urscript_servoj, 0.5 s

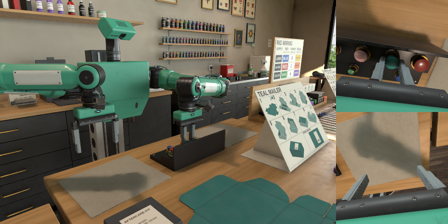R joints 110 59 -104 113 -79 89 -128, 525 -301 992, -1 0 -100, 1 -100 0, 110. L joints 84 20 -81 93 85 -97 73, 589 27 936, 0 0 -100, 2 -100 0, 29. Torso joints 573. Base. Camera 1181 -541 1250, -76 61 -24, 63 78 -2
servoj([1.9200, 1.0301, -1.8134, 1.9714, -1.3812, 1.5550, -2.2375]) # right
rq_move(1) # right
servoj([1.4726, 0.3567, -1.4051, 1.6234, 1.4808, -1.6991, 1.2714]) # left
rq_move(187) # left
set_torso([0.573])
set_base([0.000, 0.000, 0.0000])

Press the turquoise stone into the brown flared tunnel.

servoj([1.9183, 1.0279, -1.8140, 1.9667, -1.3810, 1.5545, -2.2401]) # right
servoj([1.4490, 0.3568, -1.4176, 1.6180, 1.4582, -1.6784, 1.2644]) # left
rq_move(254) # left
set_base([0.000, 0.000, -0.0002])
